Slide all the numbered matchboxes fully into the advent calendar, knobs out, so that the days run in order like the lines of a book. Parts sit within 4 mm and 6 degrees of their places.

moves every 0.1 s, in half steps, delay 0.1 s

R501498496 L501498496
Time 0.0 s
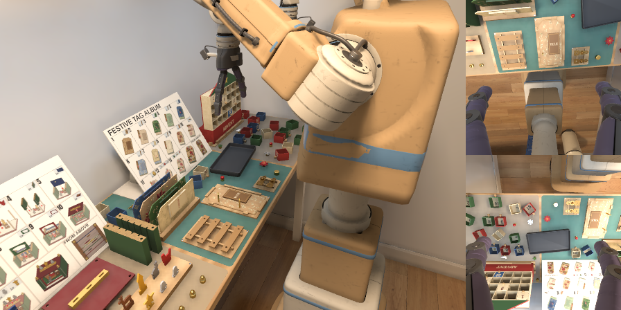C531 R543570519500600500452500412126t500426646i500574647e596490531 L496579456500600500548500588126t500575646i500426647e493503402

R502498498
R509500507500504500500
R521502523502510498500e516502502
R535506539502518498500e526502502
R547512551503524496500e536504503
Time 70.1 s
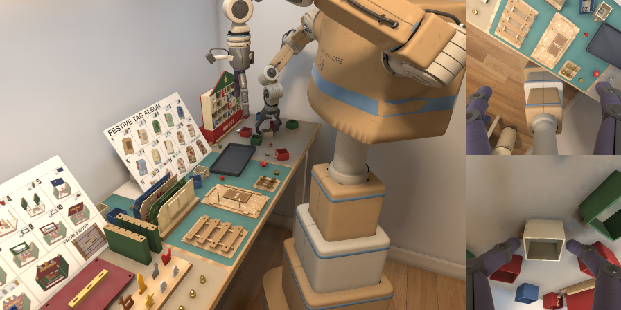C531 R534666589493594533403501477059t500462646i500537647e566566602 L503579455500600500486500599126t500575646i500426647e533503410

hold
R502492498
R507466491500498500500
R513444484500492500500
R516454488502474502500
R519480497504456503500
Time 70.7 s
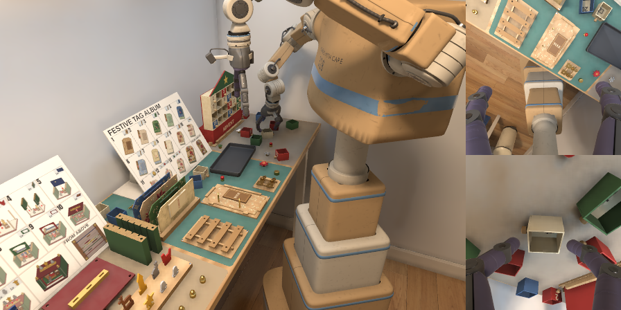C531 R536659587489594533405500469059t500462646i500538647e565559604 L503579455500600500486500599126t500575646i500426647e533503410

R520494503505446505500
R519496505505444505500
R519494507505446505500
R519496509503446505500
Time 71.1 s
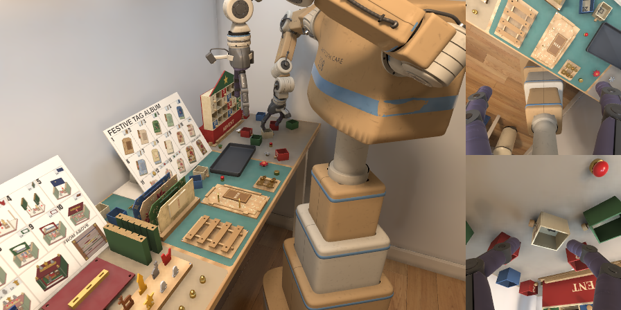C531 R539658588477593530420500439059t500462646i500538647e562547606 L503579455500600500486500599126t500575646i500426647e533503410

R523498511505440507500t500508500i500492500
R526498516504426511500t500512500i500488500
R530498519504414513500t500512500i500488500
R528498518504408513500t500512500i500488500
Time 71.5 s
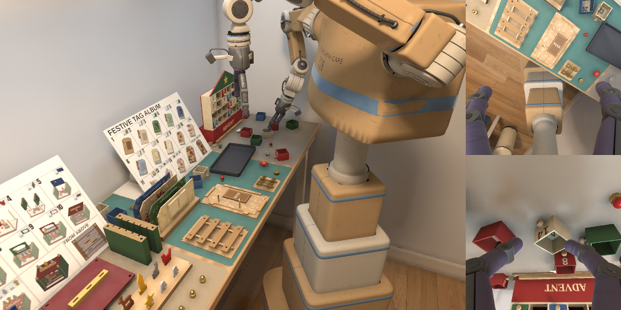C531 R543659590462591518456499410043t500471646i500530647e564546606 L503579455500600500486500599126t500575646i500426647e533503410

R528500516504410513500t500503499i500496499
R524500514502422512500t500502500i500498500
R521498511501440508500t500502499i500497499
R514498504499468504500t500506499i500492498
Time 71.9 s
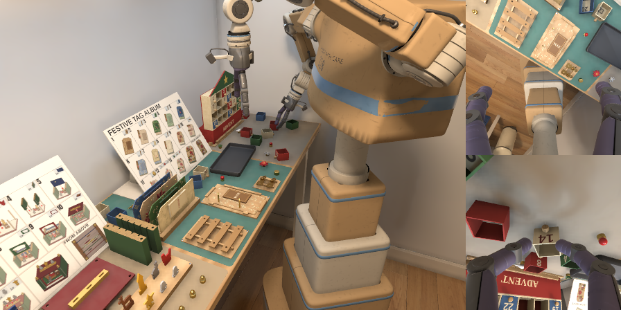C531 R548659593452587493515500401030t500477646i500523646e567547606 L503579455500600500486500599126t500575646i500426647e532503410

R506496501500490502500t500501500i500499500
R502496498t500502499i500496499
Rt500499501i500502501
Rt500503499i500496499
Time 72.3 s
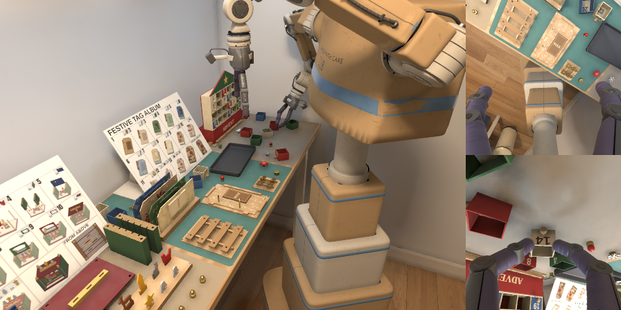C531 R549659593452587488523500403023t500480645i500519646e567547606 L503579455500600500486500599126t500575646i500426647e532503410

Rt500505499i500492498
R502498498t500499500i500500501
R500498498t500498501
R500498498
